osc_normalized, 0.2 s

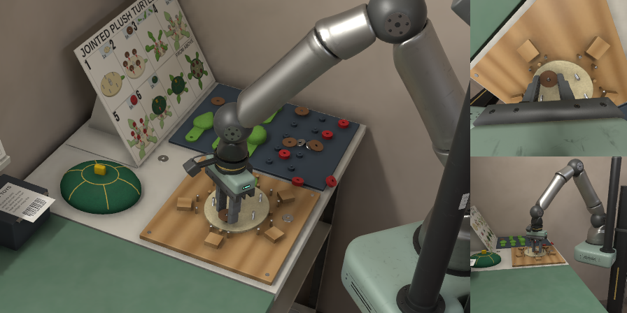R 277 398 36, 0 0 -100, 98 20 0, 32. Base. Camera -821 904 1104, 72 -34 -61, -38 -92 6

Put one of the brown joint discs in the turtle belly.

[0.000, 0.000, -0.058, 0.000, 0.000, 0.000, 0.59, 0.000, 0.000, 0.000]
